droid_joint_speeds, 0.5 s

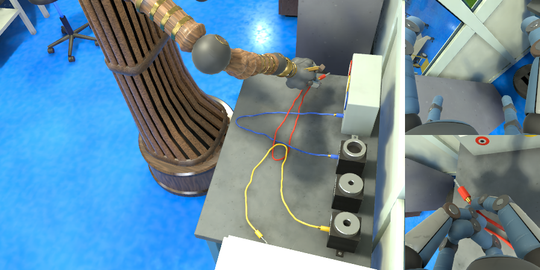R joints 24 71 -133 88 0 -21 -94, 679 62 69, 42 54 -72, -45 -57 -69, 0, tips 0 19 151, 10 0 176, 0 -23 109, -6 -1 173. L joints 42 -2 -1 138 31 -87 64, 576 482 399, 83 5 -56, 5 -100 -1, 195, tips 0 110 179, 110 0 179, 0 -110 179, -110 0 179. Torso joints 518. Camera 886 -1081 1282, -36 49 -80, 90 41 -15

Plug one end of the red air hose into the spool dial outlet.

[-0.06, -0.25, 0.24, 0.12, 0.18, -0.92, 0.26, 1.00, 0.000, 0.000, 0.000, 0.000, 0.000, 0.000, 0.000, 0.000, 0.000, 0.000, 0.000, 0.000, 0.00, 0.00, 0.00, 0.00, 0.00, 0.00, 0.00, 0.00, 0.000, 0.000, 0.000, 0.000, 0.000, 0.000, 0.000, 0.000, 0.000, 0.000, 0.000, 0.000, 0.000]
